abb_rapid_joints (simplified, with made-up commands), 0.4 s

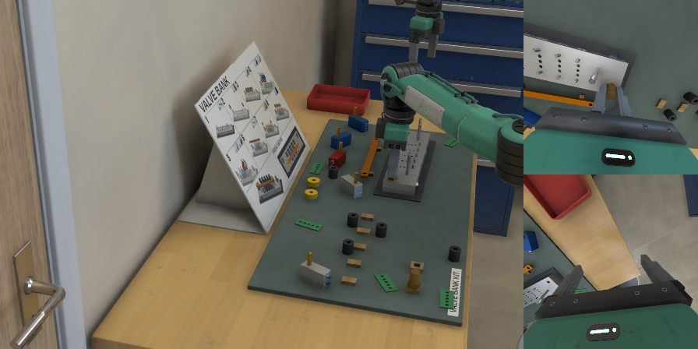R joints 91 15 -85 68 -91 95 -127, 704 -51 151, 0 0 -100, 0 -100 0, 110. L joints 68 71 -70 105 82 -91 55, 539 439 62, 0 0 -100, -37 93 0, 17. Torso joints 581. Base. Camera -92 1880 837, 50 -74 -46, -82 -57 2
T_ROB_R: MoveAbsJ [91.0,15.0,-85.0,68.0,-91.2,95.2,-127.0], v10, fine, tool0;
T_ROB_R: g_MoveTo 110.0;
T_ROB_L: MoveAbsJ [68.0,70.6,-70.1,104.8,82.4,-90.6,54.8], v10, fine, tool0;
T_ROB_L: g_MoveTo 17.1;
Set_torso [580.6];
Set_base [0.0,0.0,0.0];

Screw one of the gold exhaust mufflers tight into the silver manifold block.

T_ROB_R: MoveAbsJ [91.2,15.0,-84.9,68.0,-91.1,95.4,-127.0], v10, fine, tool0;
T_ROB_L: MoveAbsJ [70.4,70.9,-72.8,104.7,83.3,-90.2,5.9], v30, fine, tool0;
T_ROB_L: g_MoveTo 0.0;
Set_torso [578.1];
